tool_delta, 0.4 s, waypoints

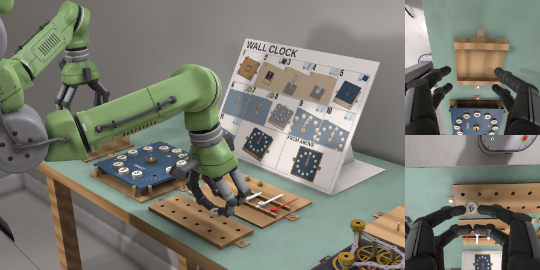R 7 537 1036, 15 98 12, -65 0 76, 18, tips 18 -18 131, 18 16 131, -18 9 127, -18 -9 128. L -340 494 1520, 0 100 0, 76 0 65, 80, tips 18 48 147, 18 -48 147, -18 -48 146, -18 48 146. Base. Camera 588, -2 35 94, 100 6 0

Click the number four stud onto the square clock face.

R480599499500500500485t500509495i500486494m500495498r500506498 L500500500500500500501t500500500i500500500m500500500r500500500 B500500500
